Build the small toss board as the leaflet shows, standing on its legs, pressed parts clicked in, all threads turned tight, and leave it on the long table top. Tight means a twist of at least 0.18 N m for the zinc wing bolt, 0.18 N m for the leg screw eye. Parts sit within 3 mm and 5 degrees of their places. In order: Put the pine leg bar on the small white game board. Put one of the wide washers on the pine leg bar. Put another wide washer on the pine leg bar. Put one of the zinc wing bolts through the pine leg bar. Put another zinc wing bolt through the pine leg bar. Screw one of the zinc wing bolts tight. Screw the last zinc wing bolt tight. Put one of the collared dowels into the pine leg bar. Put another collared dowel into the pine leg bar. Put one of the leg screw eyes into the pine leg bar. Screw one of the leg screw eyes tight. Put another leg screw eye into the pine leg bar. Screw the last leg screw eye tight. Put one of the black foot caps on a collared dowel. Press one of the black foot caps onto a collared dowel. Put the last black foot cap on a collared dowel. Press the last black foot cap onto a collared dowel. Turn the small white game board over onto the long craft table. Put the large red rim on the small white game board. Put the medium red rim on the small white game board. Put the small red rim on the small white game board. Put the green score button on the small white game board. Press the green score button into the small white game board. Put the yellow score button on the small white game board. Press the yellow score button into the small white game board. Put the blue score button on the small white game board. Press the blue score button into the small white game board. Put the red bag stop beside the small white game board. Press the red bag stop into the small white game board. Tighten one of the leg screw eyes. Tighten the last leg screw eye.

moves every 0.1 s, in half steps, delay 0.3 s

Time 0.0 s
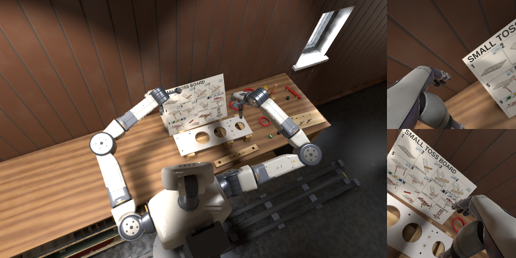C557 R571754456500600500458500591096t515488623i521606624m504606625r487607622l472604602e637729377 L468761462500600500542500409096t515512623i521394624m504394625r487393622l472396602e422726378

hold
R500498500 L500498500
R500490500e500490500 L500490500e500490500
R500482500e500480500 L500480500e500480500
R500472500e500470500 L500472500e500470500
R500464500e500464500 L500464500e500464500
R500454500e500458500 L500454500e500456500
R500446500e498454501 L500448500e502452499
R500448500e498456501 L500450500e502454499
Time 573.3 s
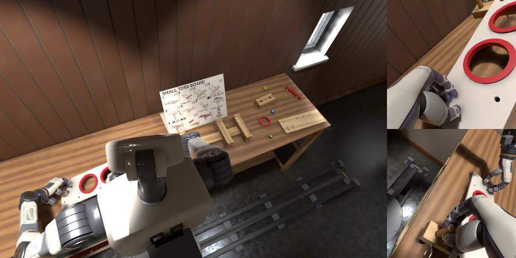C557 R431799359528595510410530468007t515535624i524557625m506557625r490540559l479540554e513749397 L353828366527596511485515402014t515468624i521438625m504439625r488438621l473436609e373750278

R484500513500496500500 L488506501500496500500t500499500
R477500520500496500500 L479506504
R471500524500496500500 L476504507498494501500
R471502524500494500500 L474504508498494501500
R471500524501494502500 L473504506500494500500t501500500
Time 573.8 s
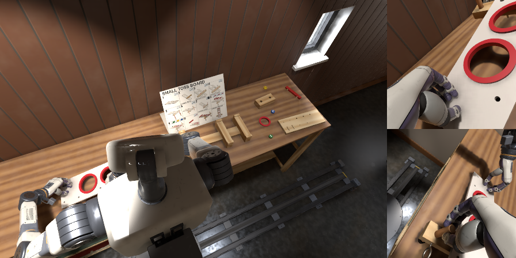C557 R430799360528595510411530466007t515535624i524557625m506557625r490542556l478542551e512748397 L352828366527596511486516402015t514468624i521439626m504439625r488438621l473436609e373751278

R471500524501494502500 L474504505499494498500
R471500524500494500500 L473504506499494498500i500501500
R469502523500494500500 L473504506500494500500
R469502523500494500500 L473504506500494500500
R472500523 L477504505498494501500
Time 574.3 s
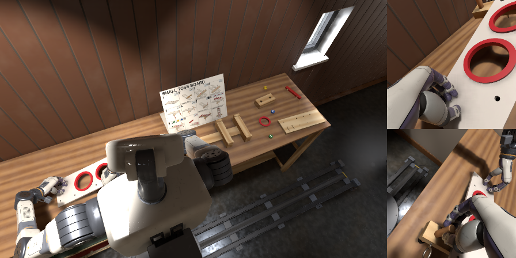C557 R423799366527595512412530462007t515535624i524557625m506557625r490542556l478542551e507746398 L346828368526596512491515402014t515468624i521438626m504439625r488438621l473436609e372751282

R476500518501496502500 L482504505
R483500511 L488504503500498500500
R490502507 L494504502
hold
Li500499500
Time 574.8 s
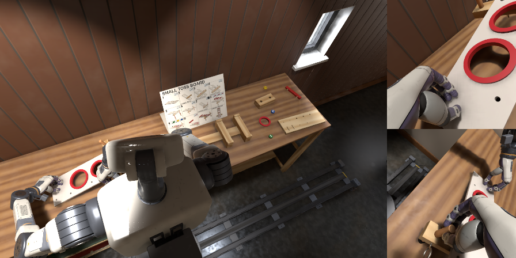C557 R417799371527595513414530458007t515535624i524557625m506557625r490542556l478542551e502743398 L339828370526596513495515401014t515468624i521439625m504439625r488438621l473436609e371750286

Lt499499501
hold
Rt501508498i499496499m500497499 Lt499499500
Rt501500500i500500501m500499500
Rt500498500i500502500m500502500
Rt500496500i500504500m500505500 Lt499500500
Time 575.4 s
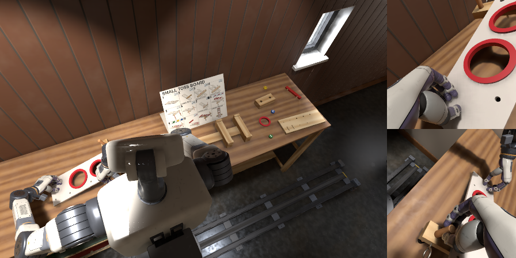C557 R417799372527595514414530458007t515535624i524557625m506557625r490542556l478542551e502743398 L339828370526596514496515401014t515467625i521439625m504439625r488438621l473436609e371750287

Rt499491499i500511499m500512500r500499502l500499501
Rt499488499i500513499m500512500r500499506l501497503
Rt500492500i500509500r500499505l500499504
Rt500497500m500504500l500499503
Rt500501500r500500502l500501504 Lt498501499
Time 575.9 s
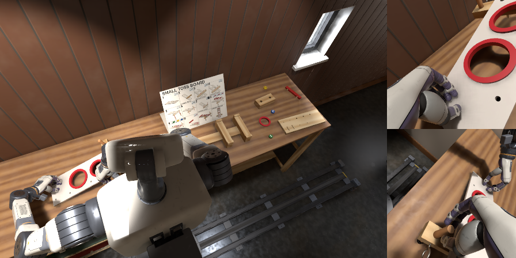C557 R416799372526595514414530458023t515527624i524565625m506565625r490541557l478541551e502743398 L339828370526596513496515401014t516467625i521438625m504439625r488438621l473436609e371750287

Rr500500502
Rt500501500r500500502
Rr500500502l500500501
Rr500500502
Rr500500502l500499501 Lt501500501
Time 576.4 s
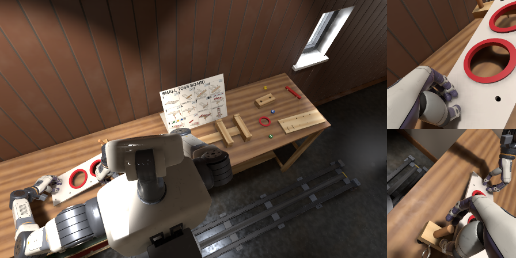C557 R416799372526595514414530458034t515522624i524571626m506571625r490541563l478540557e502743398 L339828370526596514496515401014t514468624i521439625m504439625r488438621l473436609e371750287

Rr500500502
Rl501500501
Rl501500501
R498498501
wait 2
R499496498
R496490498
R493478497
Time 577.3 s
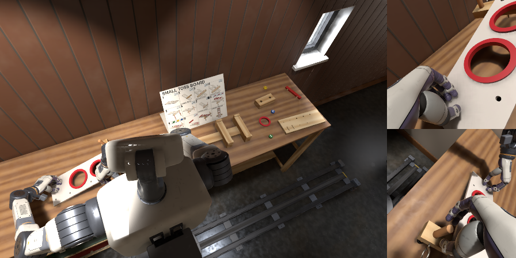C557 R416799372526595514414530458034t515522624i524571626m506571625r490541566l479540559e502743398 L339828370526596513496515401014t515467624i521439625m504439625r488438621l473436609e371750287

R491464497 L500502500
R501450502500502500500 L499502498t501501500
R520438513498506501500e519476528 L497502499
R543426529499510503500 L497500499
R563414540499512506500 L499498498501500502500
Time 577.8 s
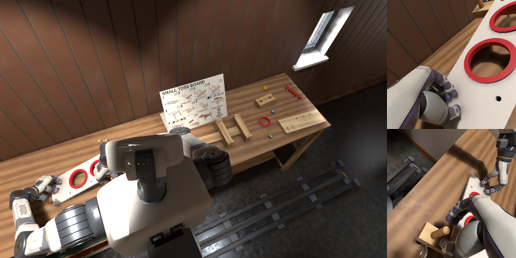C557 R415794371526595514414530458034t515522624i524571626m506571625r490541566l479540559e500742399 L339828370526596513496515401014t515467624i521439625m504439625r488438621l473436609e371750287

R573412545499514506500 L499498498t499501500
R578410545499516506500 L496498498
R582424549501516504500 L497498499t499500500
R589446554499518506500 L497498499
R597470560499520506500
